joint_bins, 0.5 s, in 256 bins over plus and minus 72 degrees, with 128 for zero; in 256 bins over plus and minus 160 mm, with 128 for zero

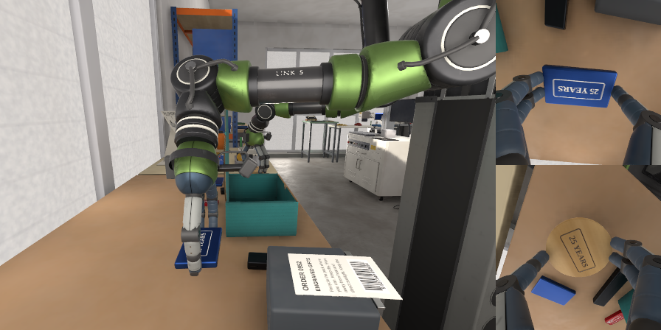R joints 35 -19 106 -22 -54 -144, 326 -429 57, 0 0 -100, -46 89 1, 82, tips 0 -49 145, 12 50 146, -12 49 146. L joints -21 17 71 -37 -95 -82, 547 103 77, -2 -4 -100, 20 98 -4, 89, tips 0 53 145, 12 -53 146, -12 -53 147. Torso joints 808. Base. Camera 555 440 271, -23 -95 -22, -97 23 1

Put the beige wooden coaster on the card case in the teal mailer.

128 129 127 128 128 128 135 128 128 128 128 128 128 128 128 128 110 110 164 131 117 122 151 128 128 128 128 128 128 128 128 128 128 128 128 128
